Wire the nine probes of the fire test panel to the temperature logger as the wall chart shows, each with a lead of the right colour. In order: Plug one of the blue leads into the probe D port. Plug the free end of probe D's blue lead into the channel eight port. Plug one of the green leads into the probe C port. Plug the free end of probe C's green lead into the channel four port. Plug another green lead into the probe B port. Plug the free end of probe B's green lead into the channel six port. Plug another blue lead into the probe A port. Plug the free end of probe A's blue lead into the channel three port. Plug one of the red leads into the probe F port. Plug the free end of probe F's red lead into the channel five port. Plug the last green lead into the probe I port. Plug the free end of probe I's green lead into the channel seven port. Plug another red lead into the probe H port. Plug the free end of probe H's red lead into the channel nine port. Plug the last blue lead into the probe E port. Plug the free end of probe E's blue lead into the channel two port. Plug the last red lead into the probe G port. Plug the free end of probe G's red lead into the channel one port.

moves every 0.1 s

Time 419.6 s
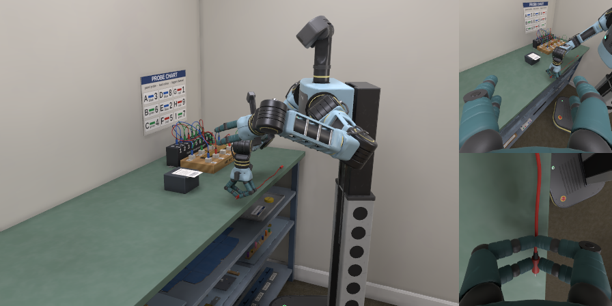C516 R510662644494600495589503454000t519494608i519506608m481510607r481490608e537618719 L508572542470540586594500533111t519566631i519434631m481434631r481566631e587578530

R463466494485510521500
R451462499484512526500
R444460506485514529500
R442460516488515531500
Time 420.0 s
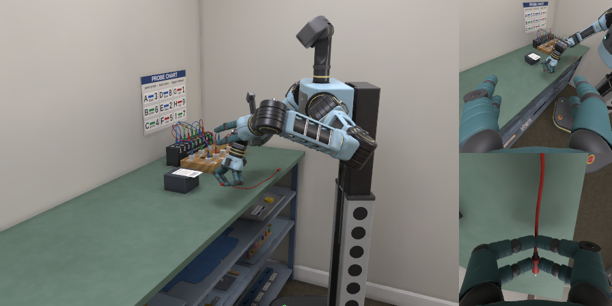C516 R493650644464592482578518440000t519494608i519505607m481510608r481490608e536616724 L508572542470540586594500533111t519566631i519434631m481434631r481566631e587578530

R442462525491515531500
R445464533494515530500
R448466541497515529500
R453467548501516528500
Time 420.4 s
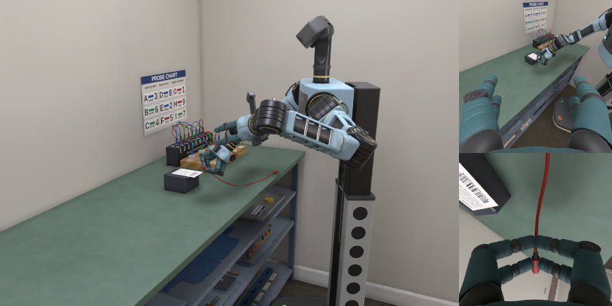C516 R473638654433573485557537427000t519494608i519505607m481510608r481490608e535613732 L508572542470540586594500533111t519566631i519434631m481434631r481566631e587578530

R458468555504516527500
R464469559507516525500
R469471563509516524500
R474472566512516523500
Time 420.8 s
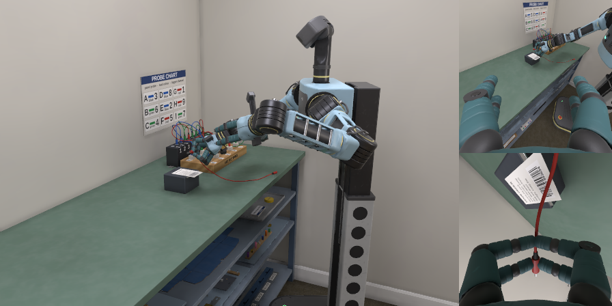C516 R460627674414551503530555422000t519494608i519505607m481510607r481490608e536610741 L508572542470540586594500533111t519566631i519434631m481434631r481566631e587578530

R480473568514516522500
R486472570517516520500
R491472571519515519500
R497472572521515517500
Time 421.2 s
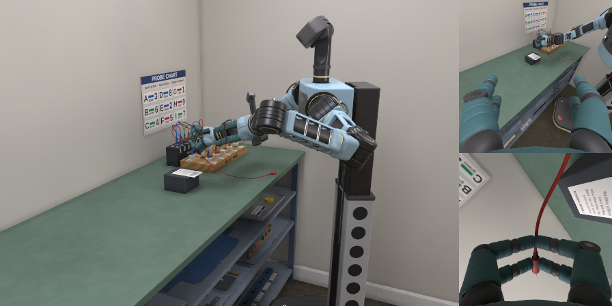C516 R455618694408531523506571429000t519494608i519505607m481510607r481490608e539607751 L508572542470540586594500533111t519566631i519434631m481434631r481566631e587578530

R502472573523515516500
R507472572525515515500
R511471571528515514500
R516471570532515512500
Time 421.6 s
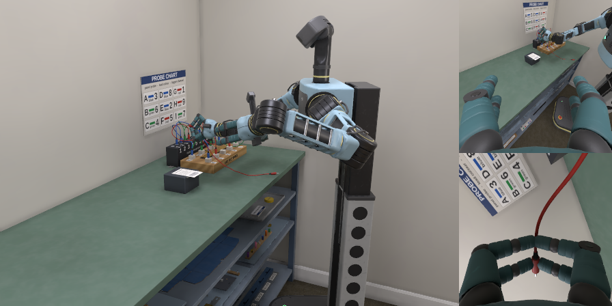C516 R456607721411502545480588456000t519494608i519505607m481510607r481490608e545601761 L508572542470540586594500533111t519566631i519434631m481434631r481566631e587578530

R520470569536514510500
R524470566540513507500
R527472562543512504500
R528477556546511499500
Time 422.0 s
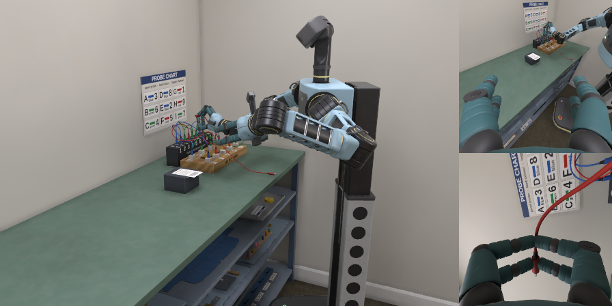C516 R464596743418472550469595503000t519494608i519505607m481510607r481490608e554593772 L508572542470540586594500533111t519566631i519434631m481434631r481566631e587578530

R527484549547510494500
R524492543547508489500
R521502537545507484500
R519512535544506480500
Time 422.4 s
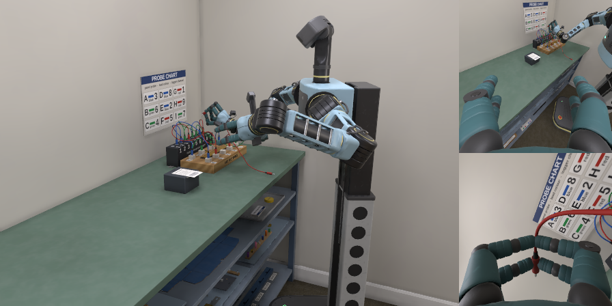C516 R471594757417458538484582555000t519494608i519505607m481510607r481490608e567583780 L508572542470540586594500533111t519566631i519434631m481434631r481566631e587578530

R518522534541506475500
R518533537539506472500
R519542539536507469500
R521549542532508467500
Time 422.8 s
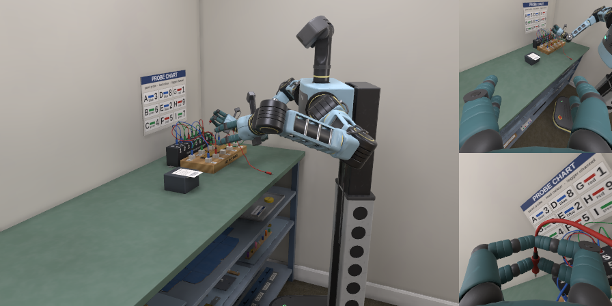C516 R477605769408472528511549586000t519494608i519505607m481510607r481490608e578574784 L508572542470540586594500533111t519566631i519434631m481434631r481566631e587578530

R522553544529508467500
R523555543525508469500
R524556541522508472500
R522552535518507477500
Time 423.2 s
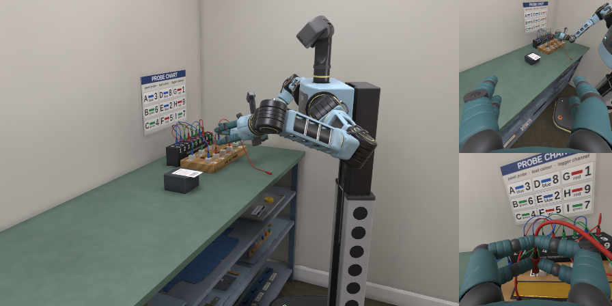C516 R484625784405496532531514594000t519494608i519505607m481510607r481490608e583569784 L508572542470540586594500533111t519566631i519434631m481434631r481566631e587578530

R518544526513505483500
R512536516508504489500
R506528508
R503519503501501497500
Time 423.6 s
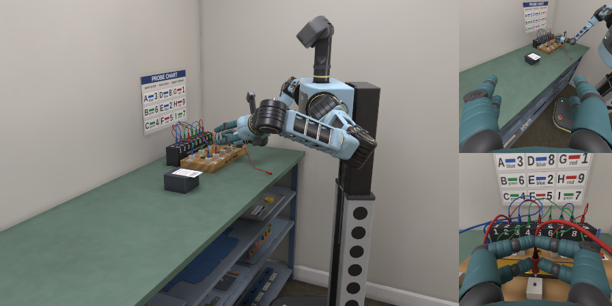C516 R487637789406504535535500594000t519494608i519505607m481510607r481490608e581572784 L508572542470541586594500533111t519566631i519434631m481434631r481566631e587578530

R501510500
hold
hold
hold
hold
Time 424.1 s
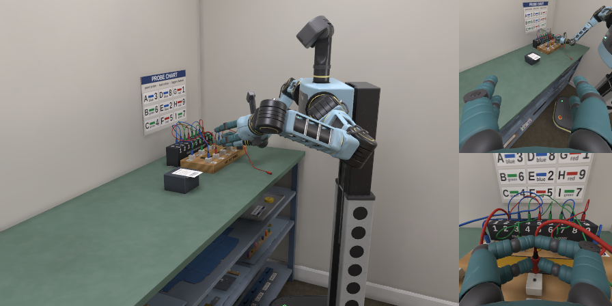C516 R487639789406505535535500594000t519494608i519505607m481510607r481490608e580573784 L508572542470541586594500533111t519566631i519434631m481434631r481566631e587578530

hold
hold
hold
R501501500
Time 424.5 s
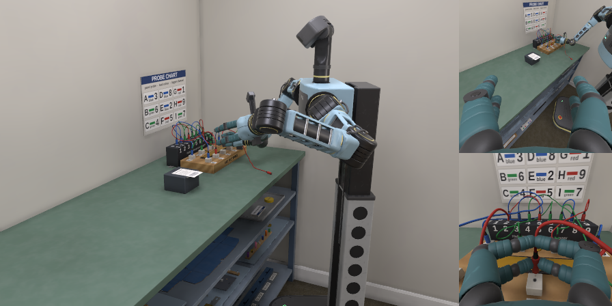C516 R487639789407505535535500594000t519494608i519505607m481510607r481490608e580573784 L508572542470541586594500533111t519566631i519434631m481434631r481566631e587578530

R500503499501500500500
R500505499
R500506499
R501507500
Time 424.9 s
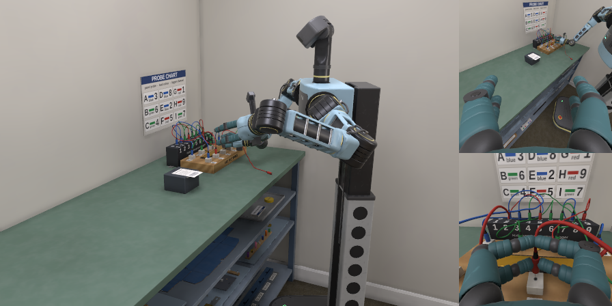C516 R487640789406505535535500594000t519494608i519505607m481510607r481490608e579575784 L508572542470541586594500533111t519566631i519434631m481434631r481566631e587578530

R501507500
R501507500
R501507500
R501507500
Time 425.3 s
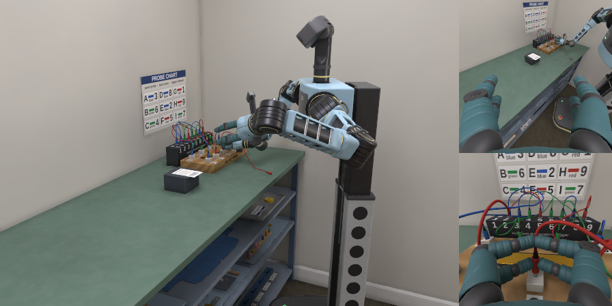C516 R487643789406505535535500594000t519494608i519505607m481510607r481490608e578576784 L508572542470541586594500533111t519566631i519434631m481434631r481566631e587578530

R501508500
R501509500500500499500
R501509501
R501510501
